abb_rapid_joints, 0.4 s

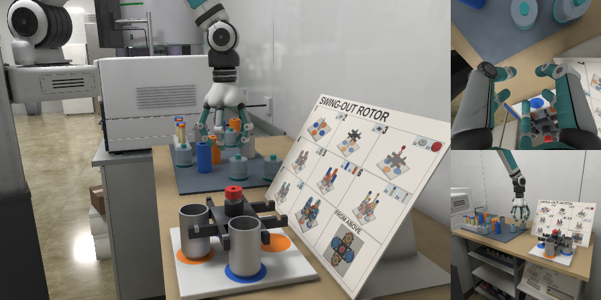R joints 43 33 115 -2 31 62, 403 -324 155, -1 -1 -100, -23 -97 2, 63, tips 0 -40 146, 38 -13 147, 23 32 146, -23 32 146, -37 -12 146. Torso joints 839. Base. Camera -86 -1059 376, 53 80 -27, 83 -56 -3
MoveAbsJ [43.0,33.0,115.5,-1.7,31.3,62.0], vmax, fine, tool0;
g_MoveTo 63.5;
Set_thumb [0.0,-39.6,146.4];
Set_index [38.2,-12.6,147.0];
Set_middle [23.5,32.0,146.3];
Set_ring [-23.3,32.5,146.4];
Set_little [-37.4,-12.3,146.2];
Set_torso [839.2];
Set_base [0.0,0.0,0.0];

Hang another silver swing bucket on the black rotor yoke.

MoveAbsJ [31.3,35.2,112.1,-0.8,32.8,72.5], vmax, fine, tool0;
g_MoveTo 63.3;
Set_thumb [0.0,-40.0,147.2];
Set_index [37.3,-12.4,146.3];
Set_middle [23.6,31.9,146.3];
Set_ring [-23.0,32.2,146.3];
Set_little [-38.0,-12.4,146.1];
